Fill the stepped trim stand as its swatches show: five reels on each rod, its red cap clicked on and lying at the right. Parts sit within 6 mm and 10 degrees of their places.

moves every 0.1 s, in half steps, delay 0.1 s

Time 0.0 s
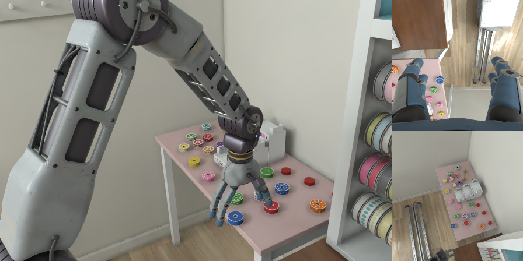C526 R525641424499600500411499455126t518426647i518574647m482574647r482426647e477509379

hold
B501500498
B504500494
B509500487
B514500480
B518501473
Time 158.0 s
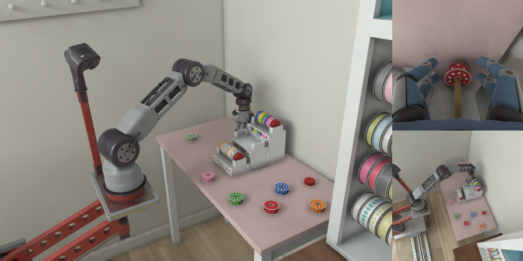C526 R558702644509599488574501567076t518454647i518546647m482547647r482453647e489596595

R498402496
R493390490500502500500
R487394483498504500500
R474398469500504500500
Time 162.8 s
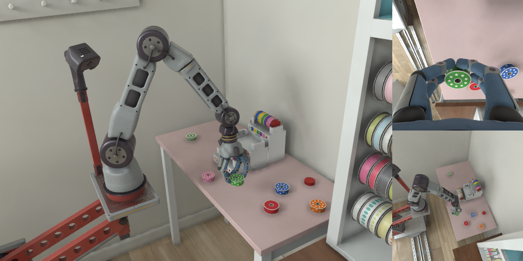C526 R530687536506599486589501545000t518489641i518504639m482532647r482467647e465555538

R517438591i500501501
R519446597
R519450599
R519454601
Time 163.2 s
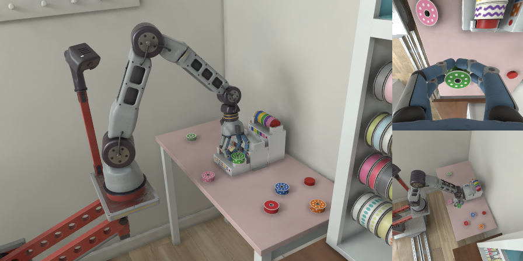C526 R534673558506599485589501545000t518489641i518505639m482532647r482467647e458553546

R520456603
R522458603
R524460603
R524462603
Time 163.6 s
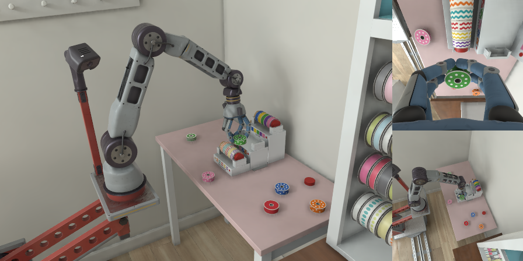C526 R538665577506599485589501545000t518489641i518505639m482532647r482467647e459554552

R524466605
R524466605
R524468605
R526470605
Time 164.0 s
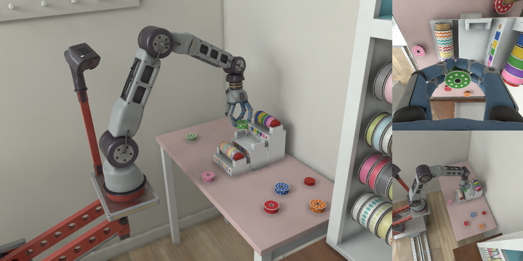C526 R543658599506599485589501545000t518489641i518505639m482532647r482467647e464558561

R530474607
R532478606
R534484606
R540492602
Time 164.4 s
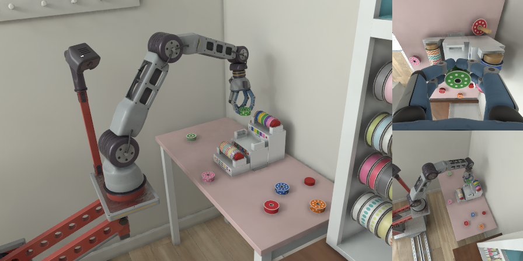C526 R550652624506599485589501545000t518489641i518505639m482532647r482467647e473569576

R543504596
R540526582
R534550566
R522574543
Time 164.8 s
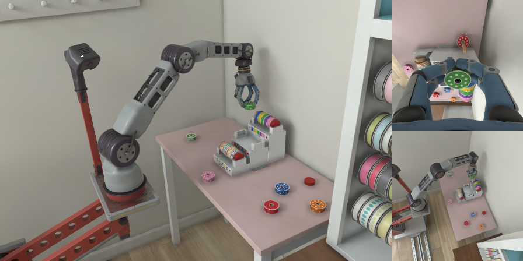C526 R557655640506599485589502545000t518489641i518505639m482532647r482467647e481581587

R513584525
R507568510
R502544504
R500520500
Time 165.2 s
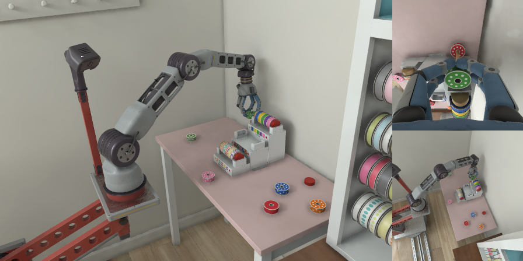C526 R560671645506599485589501545000t518489641i518505639m482532647r482467647e486590593

hold
R500500500
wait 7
R500502502
R498508504
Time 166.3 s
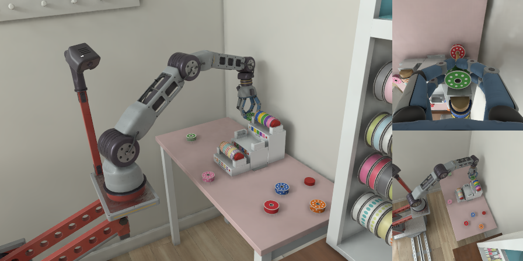C526 R560672645506599486589501545000t518489641i518505639m482532647r482467647e486591593

R498510504
R498508502
R500506500
R500508500
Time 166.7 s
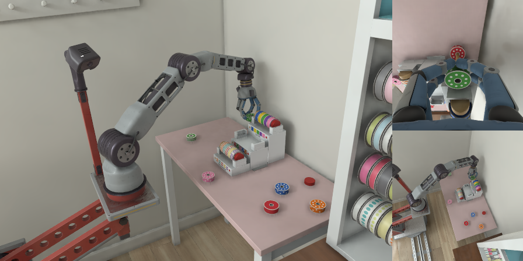C526 R560674645506599486589501545000t518489641i518505639m482532647r482467647e486591593

R500508500
R500508500
R500506500
hold
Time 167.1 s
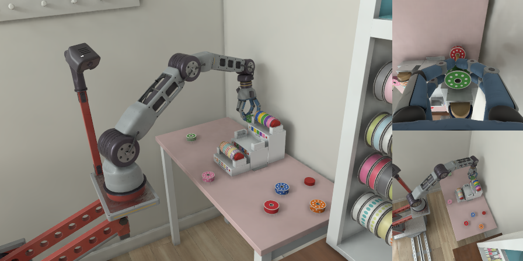C526 R560675645506599486589501545000t518489641i518505639m482532647r482467647e486591593

hold
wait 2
R500506500
R500516500
R500534500
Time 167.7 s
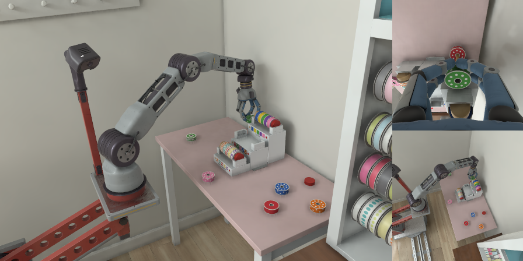C526 R560676645506599486589501545000t518489641i518505639m482532647r482467647e486592593

R500548500
R500560500
R500566500
R500566500
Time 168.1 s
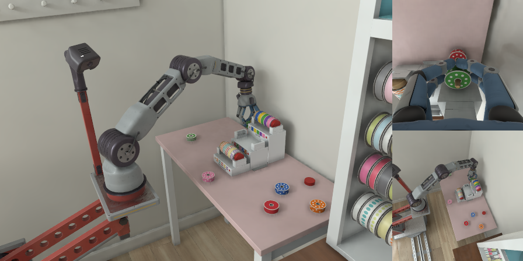C526 R559687645506599485589501545000t518489641i518505639m482532647r482467647e488596595

R500562500
R500544500
R500528500
R500512500
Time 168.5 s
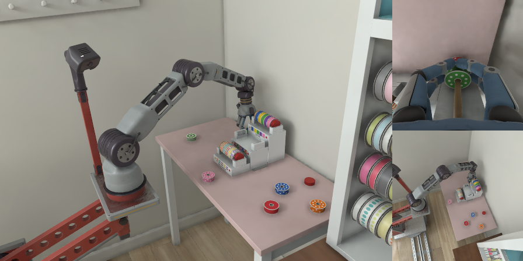C526 R559697645506599485589501545000t518489641i518505639m482532647r482467647e490599596

hold
hold
R500500500
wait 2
R500502500t500498501i500502501m500474492r500527492
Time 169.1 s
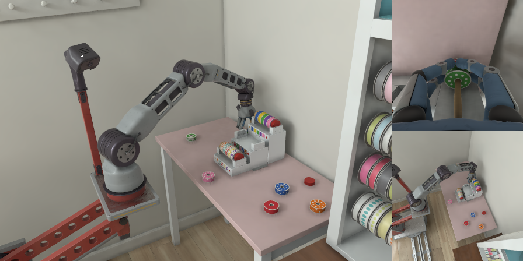C526 R559699645506599486589501545000t518489641i518505639m482532647r482467647e490600597

Rt500487504i500514505m500486497r500514497
R500502500t500473506i500532507m500504500r500496500
Rt500468504i500538506m500513500r500488500
Rm500515500r500486500
